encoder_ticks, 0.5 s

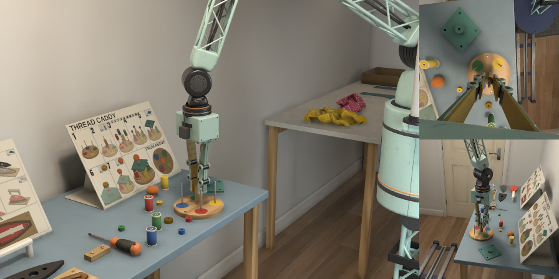R joints -46 53 108 -1 20 -31, 551 530 82, 0 -1 -100, -97 23 0, 23. Torso joints 306. Base. Camera -423 1753 713, 58 -76 -29, -80 -60 -1
1530,2651,3273,2042,2271,1697,23,306,0,0,2048

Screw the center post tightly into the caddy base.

1531,2652,3271,2052,2272,2221,0,306,0,0,2048
